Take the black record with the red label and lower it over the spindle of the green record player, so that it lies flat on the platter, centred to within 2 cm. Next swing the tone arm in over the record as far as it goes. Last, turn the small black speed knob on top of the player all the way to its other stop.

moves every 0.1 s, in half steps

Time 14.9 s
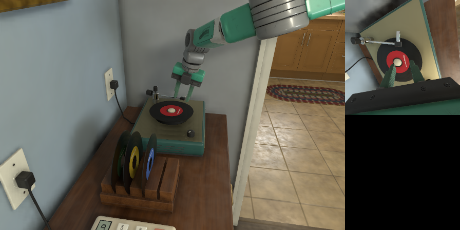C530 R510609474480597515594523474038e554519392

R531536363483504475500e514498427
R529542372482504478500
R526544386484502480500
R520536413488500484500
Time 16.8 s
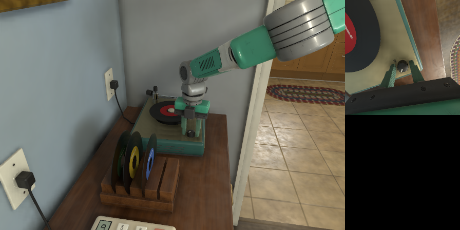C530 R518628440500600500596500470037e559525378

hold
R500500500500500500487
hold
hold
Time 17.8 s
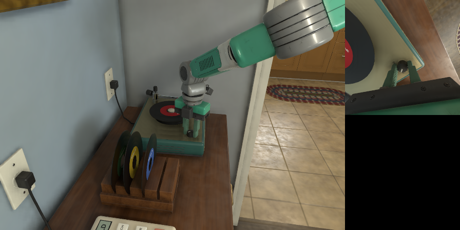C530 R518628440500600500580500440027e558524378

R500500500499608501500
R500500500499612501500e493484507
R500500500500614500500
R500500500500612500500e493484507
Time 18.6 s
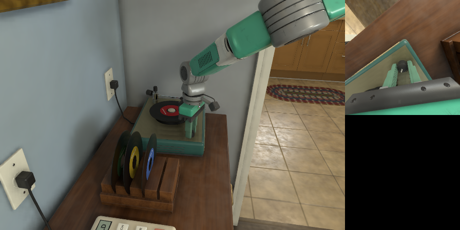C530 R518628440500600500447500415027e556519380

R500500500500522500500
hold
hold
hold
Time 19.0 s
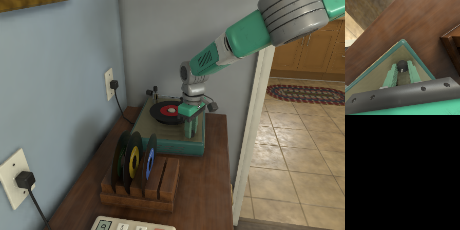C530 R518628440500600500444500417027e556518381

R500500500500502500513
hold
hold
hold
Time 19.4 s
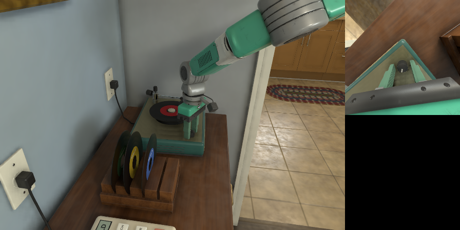C530 R518628440500600500443500418040e556518381

R500494500
R500476500
R499454499500500500515
R499426499
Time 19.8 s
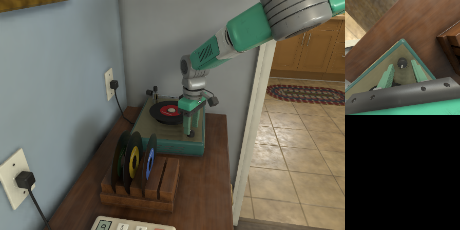C530 R518621440500600500443500418055e555515379

R500416500499500499534e494442481
R500426500
R500450500
R501474499
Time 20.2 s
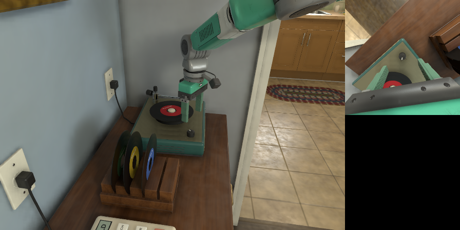C530 R518608440500600500443500418080e555506375

hold
hold
hold
hold
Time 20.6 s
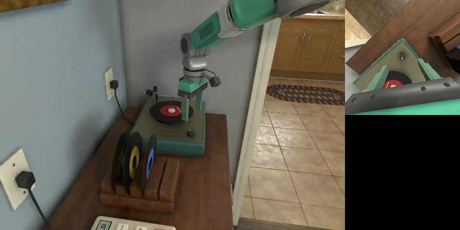C530 R518607440500600500443500418080e555505375

hold
hold
hold
hold
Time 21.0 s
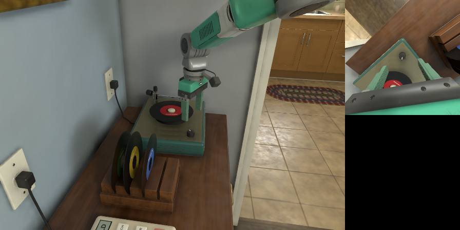C530 R518607440500600500443500418080e555505375

hold
hold
hold
hold
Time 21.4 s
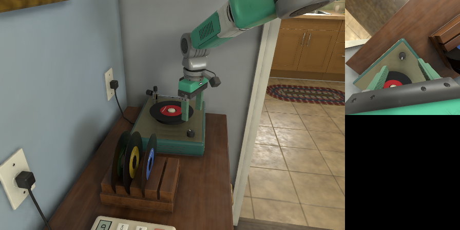C530 R518607440500600500443500418080e555505375

hold
hold
hold
hold
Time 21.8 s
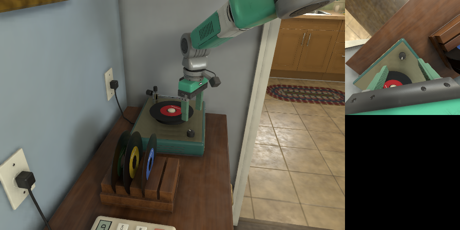C530 R518607440500600500443500418080e555505375

hold
hold
hold
hold
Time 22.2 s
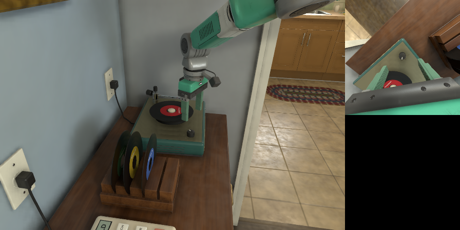C530 R518607440500600500443500418080e555505375

done
